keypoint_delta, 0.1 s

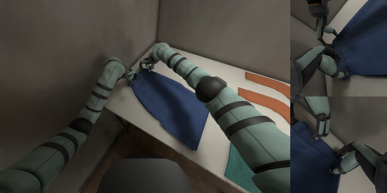R -1 458 499, 0 100 0, -76 0 65, 42, tips 12 12 105, 18 66 106, 3 66 106. L -75 457 405, 0 100 1, -47 1 -88, 42, tips 13 -12 104, 18 -67 105, 4 -67 105. Base. Head 0 42. Camera 1233, 0 84 54, 100 0 0

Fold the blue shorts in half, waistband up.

R503504499493500505505500495t501504500i500495500m500495500 L502504504503499505495500490t500496500i500505500m500505500 B500500500
